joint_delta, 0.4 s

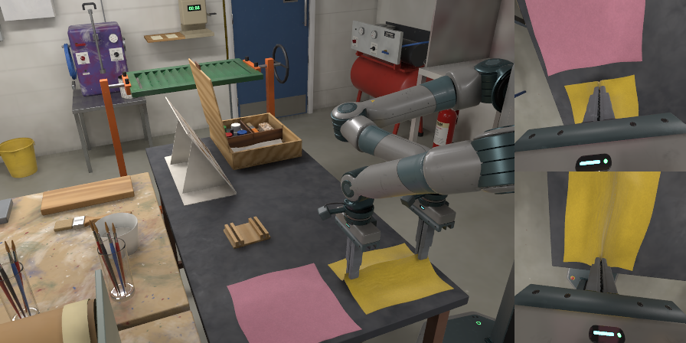R joints 76 13 -94 122 -106 91 -77, 405 23 46, 1 0 -100, 12 -99 0, 2. L joints 102 13 -125 93 -79 58 -101, 611 47 47, 0 0 -100, 12 -99 0, 2. Torso joints 747. Base. Camera 997 815 791, -17 -87 -47, -98 21 -4

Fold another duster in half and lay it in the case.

R536497535514555521511498 L538509516512534527488498 B500500500
